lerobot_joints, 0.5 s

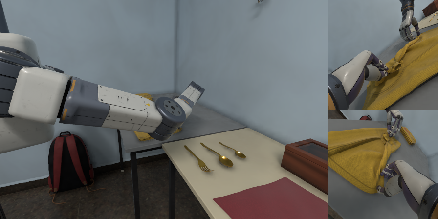R joints 66 10 -56 49 85 -76 -62, 654 -13 796, 0 0 -100, 1 100 0, 34, tips 15 22 124, 21 71 125, 4 72 125, -13 72 122, -28 74 109. L joints 65 69 -91 105 -38 -7 115, 598 250 819, 49 -30 -82, -70 43 -57, 0, tips 14 -39 125, 23 -51 126, 4 -51 126, -13 -47 122, -27 -49 109. Torso joints 598. Camera 117 -618 1142, 58 76 -31, 79 -61 0
{"right_j1.pos": 66.3, "right_j2.pos": 9.8, "right_j3.pos": -55.5, "right_j4.pos": 49.3, "right_j5.pos": 84.9, "right_j6.pos": -76.3, "right_j7.pos": -61.6, "right_grip.pos": 36, "right_thumb_x.pos": 15.1, "right_thumb_y.pos": 22.2, "right_thumb_z.pos": 124.3, "right_index_x.pos": 21.4, "right_index_y.pos": 71.2, "right_index_z.pos": 125.3, "right_middle_x.pos": 3.8, "right_middle_y.pos": 71.5, "right_middle_z.pos": 125.3, "right_ring_x.pos": -12.6, "right_ring_y.pos": 72.1, "right_ring_z.pos": 121.8, "right_little_x.pos": -27.6, "right_little_y.pos": 74.4, "right_little_z.pos": 109.0, "left_j1.pos": 64.8, "left_j2.pos": 69.4, "left_j3.pos": -91.0, "left_j4.pos": 105.1, "left_j5.pos": -38.3, "left_j6.pos": -7.4, "left_j7.pos": 115.2, "left_grip.pos": 0, "left_thumb_x.pos": 14.5, "left_thumb_y.pos": -39.2, "left_thumb_z.pos": 125.3, "left_index_x.pos": 22.8, "left_index_y.pos": -50.7, "left_index_z.pos": 125.8, "left_middle_x.pos": 4.3, "left_middle_y.pos": -50.8, "left_middle_z.pos": 125.6, "left_ring_x.pos": -12.8, "left_ring_y.pos": -46.6, "left_ring_z.pos": 121.9, "left_little_x.pos": -27.2, "left_little_y.pos": -48.7, "left_little_z.pos": 109.5, "t1.pos": 598.3}

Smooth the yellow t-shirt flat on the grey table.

{"right_j1.pos": 66.0, "right_j2.pos": 10.4, "right_j3.pos": -55.4, "right_j4.pos": 49.5, "right_j5.pos": 85.0, "right_j6.pos": -76.5, "right_j7.pos": -61.9, "right_grip.pos": 26, "right_thumb_x.pos": 15.1, "right_thumb_y.pos": 27.5, "right_thumb_z.pos": 124.2, "right_index_x.pos": 21.4, "right_index_y.pos": 68.6, "right_index_z.pos": 124.9, "right_middle_x.pos": 3.8, "right_middle_y.pos": 64.4, "right_middle_z.pos": 125.4, "right_ring_x.pos": -12.6, "right_ring_y.pos": 64.9, "right_ring_z.pos": 121.8, "right_little_x.pos": -27.7, "right_little_y.pos": 67.2, "right_little_z.pos": 109.0, "left_j1.pos": 64.9, "left_j2.pos": 69.3, "left_j3.pos": -91.0, "left_j4.pos": 105.0, "left_j5.pos": -38.3, "left_j6.pos": -7.4, "left_j7.pos": 115.2, "left_grip.pos": 0, "left_thumb_x.pos": 18.6, "left_thumb_y.pos": -72.6, "left_thumb_z.pos": 109.6, "left_index_x.pos": 18.5, "left_index_y.pos": -31.3, "left_index_z.pos": 116.9, "left_middle_x.pos": 4.8, "left_middle_y.pos": -42.0, "left_middle_z.pos": 120.8, "left_ring_x.pos": -12.8, "left_ring_y.pos": -46.5, "left_ring_z.pos": 121.8, "left_little_x.pos": -27.1, "left_little_y.pos": -48.6, "left_little_z.pos": 109.5, "t1.pos": 598.2}
